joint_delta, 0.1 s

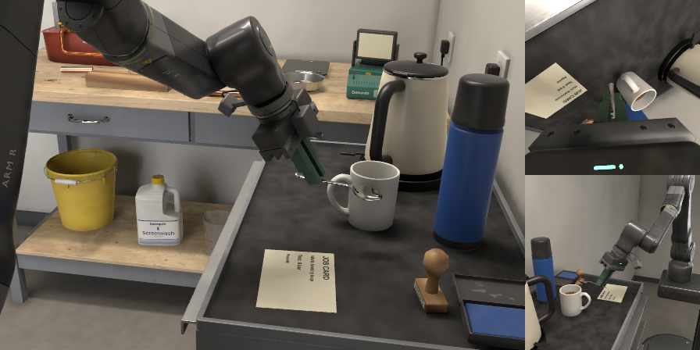R joints -76 39 77 -32 49 116, 347 568 1069, 46 22 -86, 27 89 37, 7. Torso joints 484. Camera 391 -273 1429, -13 91 -40, 99 16 2

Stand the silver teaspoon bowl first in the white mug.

R513487481541485536493
